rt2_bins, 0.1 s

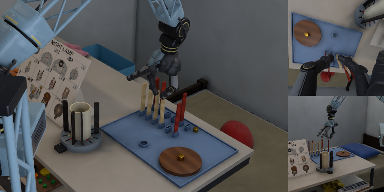R 651 -421 226, 6 11 -99, 56 82 13, 10, tips 0 -18 176, 30 124 157, 0 16 178, -30 125 157. Base. Camera -799 -397 1053, 86 2 -51, 5 -100 5

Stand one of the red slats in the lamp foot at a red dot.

0 132 113 124 128 129 119 239 128 128 128 128 128 128 128 128 128 128 128 128 128 128 128
